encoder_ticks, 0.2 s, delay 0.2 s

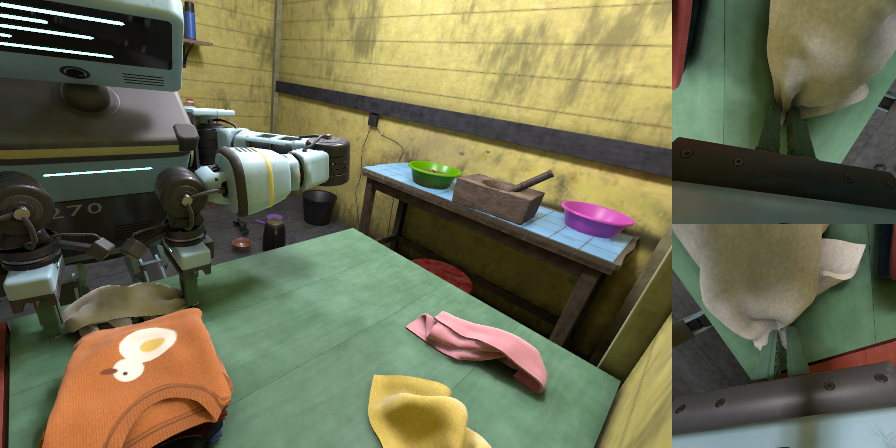R joints 129 36 -94 134 91 -87 16, 360 -116 797, 0 1 -100, 99 -14 0, 8. L joints 132 29 -97 125 92 -84 6, 391 80 795, 1 0 -100, -100 0 -1, 9. Torso joints 271. Base. Camera 926 -74 1203, -66 63 -41, 64 75 12
3511,2461,983,3572,3081,1063,2226,8,3544,2377,946,3474,3090,1094,2116,9,271,0,0,2048

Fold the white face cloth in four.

3509,2456,979,3572,3079,1060,2231,5,3541,2377,944,3474,3091,1094,2116,6,271,0,0,2048
